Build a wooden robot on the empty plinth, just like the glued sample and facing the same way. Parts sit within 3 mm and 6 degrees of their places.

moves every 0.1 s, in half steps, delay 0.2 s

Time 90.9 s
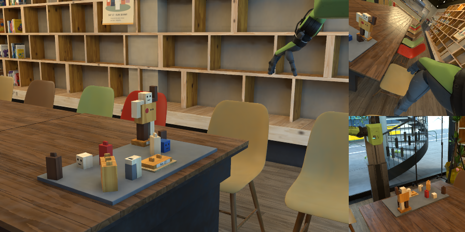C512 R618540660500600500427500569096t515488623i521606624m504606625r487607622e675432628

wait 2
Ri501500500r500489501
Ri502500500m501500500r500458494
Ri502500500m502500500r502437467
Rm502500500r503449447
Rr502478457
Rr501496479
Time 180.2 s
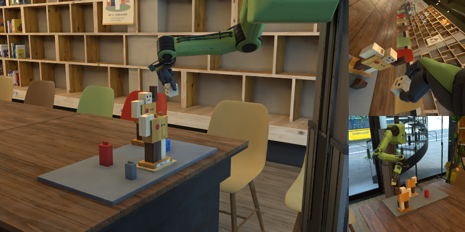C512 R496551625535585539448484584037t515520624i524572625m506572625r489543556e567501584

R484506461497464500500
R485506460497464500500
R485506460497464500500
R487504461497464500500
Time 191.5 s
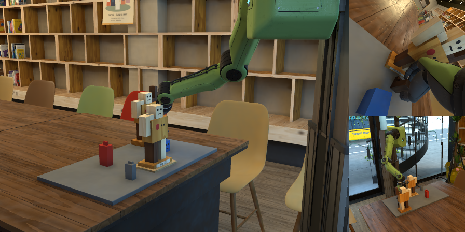C512 R488601630527594522438500578036t515521625i524573626m506573626r490540566e551526569

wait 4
R501500501
hold
R500498500
hold
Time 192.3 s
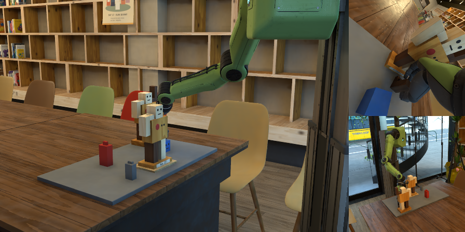C512 R488601630527594522438500578038t515520624i524573625m506573625r490540566e551525569

Rt500503500i500497500m500497500
Rt500504500i500495500m500495500
Rt500504500i500495500m500495500
Rt500504500i500495500m500495500
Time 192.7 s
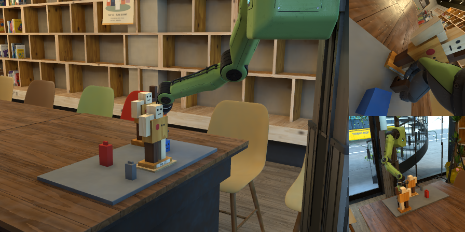C512 R488600630527594522438499578034t515522624i524571625m506571625r490540566e551525569

Ri500495500m500495500
Rt500503500i500495500m500495500
Rt500503500i500495500m500495500
Rt500503500i500495500m500495500
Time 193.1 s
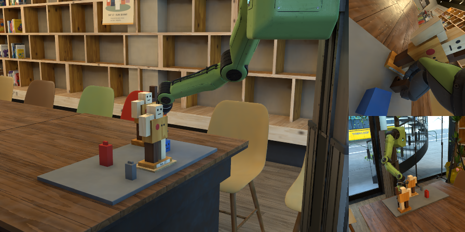C512 R488600630527594522438499578025t515526624i524565625m506565625r490540566e551525569

Rt500504500i500495500m500495500
Rt500501500i500494500m500495500
Rt500502499i500498499m500499499
Rt500509498i499497498m500497498r500500499
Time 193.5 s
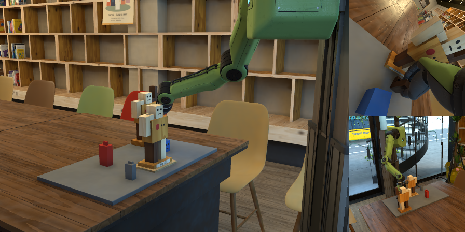C512 R488600630527594522438499578018t515528624i524560626m506560626r490540566e551525569

Rt501515496i499496498m500496497r500500497
Rt501515496i499494498m500494497
Ri499493498m499493497r500500497
Rr500500497
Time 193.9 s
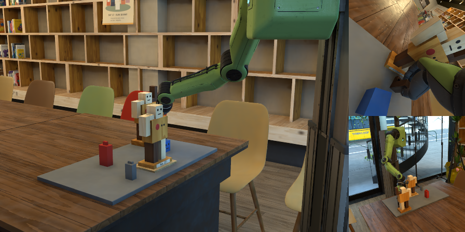C512 R488600630527594522438499578016t515529624i524560625m507560625r490540564e551525569

Ri498492498
Rr500500497
hold
Rt502514496r500501497
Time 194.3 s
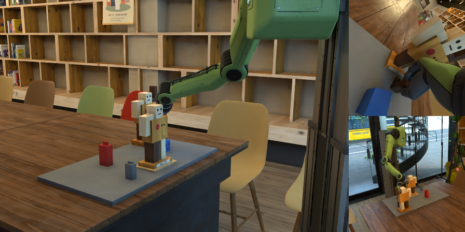C512 R488600630527594522438499578015t515529624i524560626m506560625r490540560e551525569

R500492500e500492500
R500478500e500478500
R500460500r500501499e501464501
R501448499e505456503
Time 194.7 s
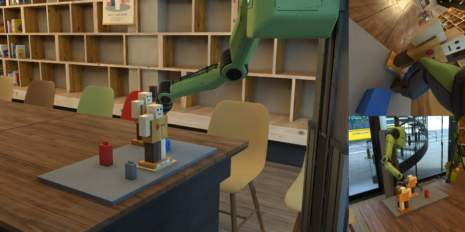C512 R488598630527594522438499578015t515529624i523560626m506560625r490541557e551523569

R501444499e507454505
R500450500t501514496r500501499e501456501
R500454500e500456500
R500458500e500456500
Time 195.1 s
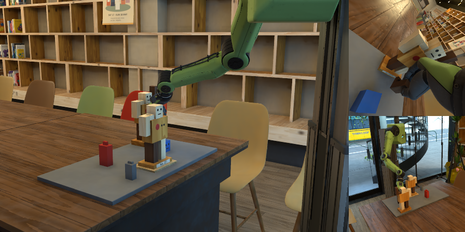C512 R488588630527594523438499578015t515529624i523560626m506560625r490542557e552516570

R500464500e496458498
R500478500e495472497
hold
hold
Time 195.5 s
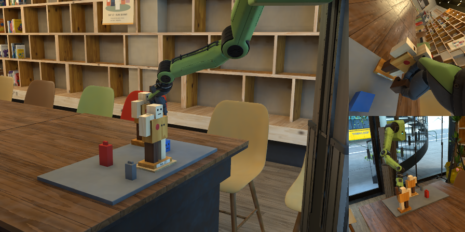C512 R488579630527594522438499578015t515529624i523560626m506560625r490543556e551504569

hold
hold
hold
R503498495501494501500
R505496490504486502500
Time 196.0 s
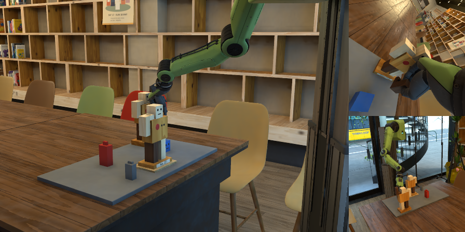C512 R488580630527594522438499578015t515529624i523560626m506560625r490543556e551505569

R508494485505480503500
R511490479507474505500
R513488472507468505500
R516486470505466506500
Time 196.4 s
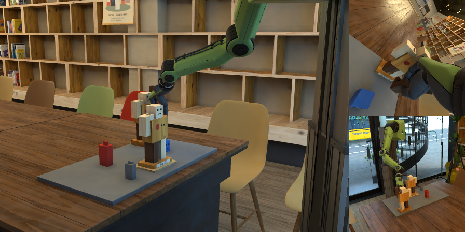C512 R489579628522593528429496570015t515529624i523560626m506560625r490543556e560504571

R517482468505464506500
R516480470504462504500
R516480470504462504500i499492497m500494498
R516480470503464503500
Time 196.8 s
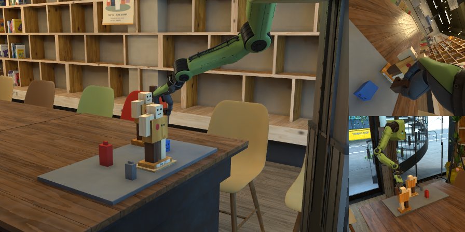C512 R492575622510592537413490549015t515529624i523560626m506560625r490543556e574498576

R514478471501464501500
R513476472501462501500
R512474471500462500500
R510474472499462499500
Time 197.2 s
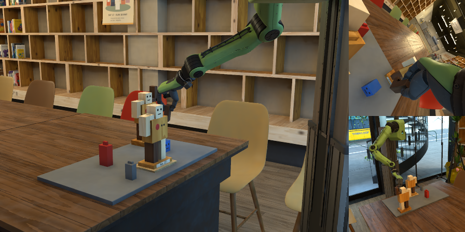C512 R494570617499592540404488526015t515529624i524559625m506560625r490543556e580491580

R507474475499464499500
R504474475499464496500
R501474475499462496500
R500474476499462496500
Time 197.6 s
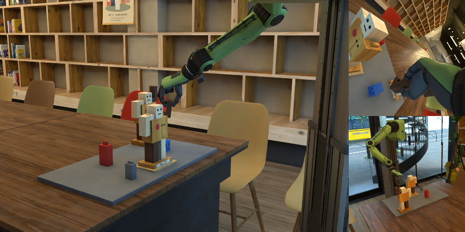C512 R495564610487592537401489494015t515529624i524559625m506560625r490543556e582475589

R499474474497464494500
R497476473499464493500
R494476473500464494500
R493476471500464494500
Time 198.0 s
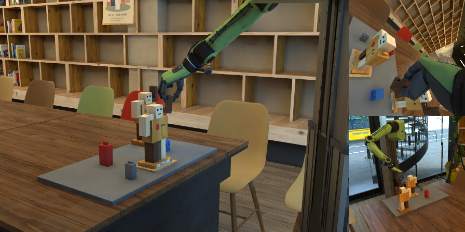C512 R495559605481593532405492469015t515529624i524559625m506560625r490543556e579465594

R493478468499462493500
R493478466499462493500
R494480460499464493500
R495480459500466494500
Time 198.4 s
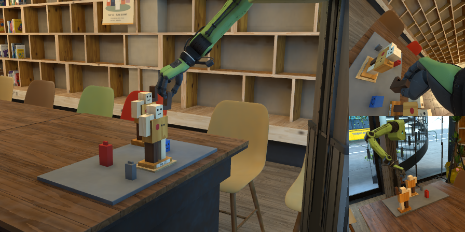C512 R493554597477594526420496440015t515529624i524559625m506560625r490543556e568452598

R497482460499468496500
R496486463499474496500
R496492469500480497500
R497494473500484497500
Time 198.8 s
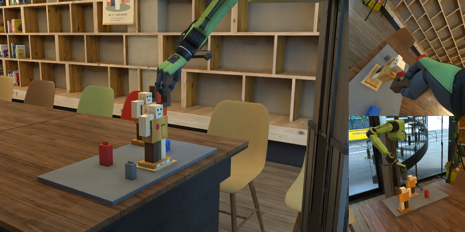C512 R492550589475595520435499424015t515529624i524559625m506560625r490543556e562447599

R500494479499488499500
R499494484499492499500
hold
R500498497500498500500
